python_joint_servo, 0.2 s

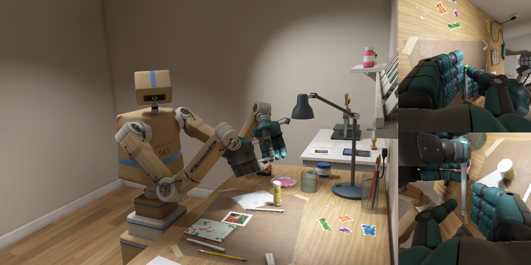R joints 53 25 95 77 -105 118, 595 -65 179, 8 74 -67, 37 -64 -67, 34, tips 0 -32 180, 43 28 184, 14 28 184, -14 28 184, -43 28 184. L joints 63 10 90 47 -99 134, 688 -24 216, 37 -65 -66, -9 -73 67, 4, tips 0 18 179, 43 -12 183, 14 -12 183, -14 -12 183, -43 -12 183. Torso joints 334. Camera 1073 -1379 622, -47 86 -20, 88 47 -6
right.servo_j([0.933, 0.430, 1.662, 1.342, -1.836, 2.055])
right.gripper.move(0.034)
right.move_thumb(0.000, -0.032, 0.180)
right.move_index(0.043, 0.028, 0.184)
right.move_middle(0.014, 0.028, 0.184)
right.move_ring(-0.014, 0.028, 0.184)
right.move_little(-0.043, 0.028, 0.184)
left.servo_j([1.099, 0.172, 1.564, 0.822, -1.720, 2.331])
left.gripper.move(0.004)
left.move_thumb(0.000, 0.018, 0.179)
left.move_index(0.043, -0.012, 0.183)
left.move_middle(0.014, -0.012, 0.183)
left.move_ring(-0.014, -0.012, 0.183)
left.move_little(-0.043, -0.012, 0.183)
torso.move(0.334)

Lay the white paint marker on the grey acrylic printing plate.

right.servo_j([0.933, 0.428, 1.662, 1.340, -1.836, 2.055])
right.move_index(0.043, 0.028, 0.183)
right.move_middle(0.014, 0.027, 0.183)
left.gripper.move(0.000)
left.move_thumb(0.000, -0.007, 0.167)
left.move_index(0.043, 0.000, 0.178)
left.move_middle(0.014, 0.000, 0.178)
left.move_ring(-0.014, 0.001, 0.178)
left.move_little(-0.043, -0.001, 0.179)
